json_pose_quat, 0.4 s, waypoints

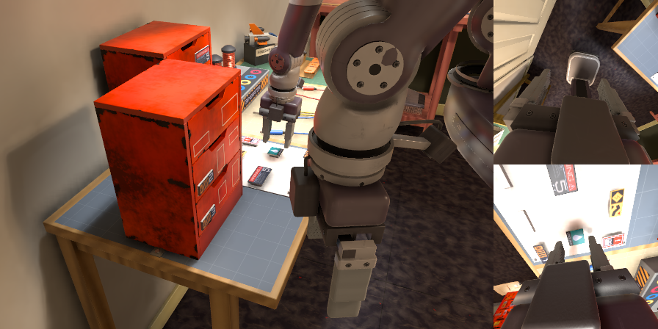R 385 -466 54, 5 -4 -100, 90 -43 6, 48. L 412 156 271, 0 0 -100, 0 -100 0, 94. Base. Camera 514 440 591, -4 -83 -56, -100 6 -1
{"right": {"position": [0.385, -0.466, 0.054], "rotation": [0.030, 0.846, 0.533, 0.012], "gripper": 0.048}, "left": {"position": [0.412, 0.156, 0.271], "rotation": [0.000, -1.000, 0.000, 0.001], "gripper": 0.094}, "base": [0.000, 0.000, 0.000]}

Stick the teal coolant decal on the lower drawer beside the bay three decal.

{"right": {"position": [0.388, -0.467, 0.027], "rotation": [0.000, 0.846, 0.533, 0.003]}}
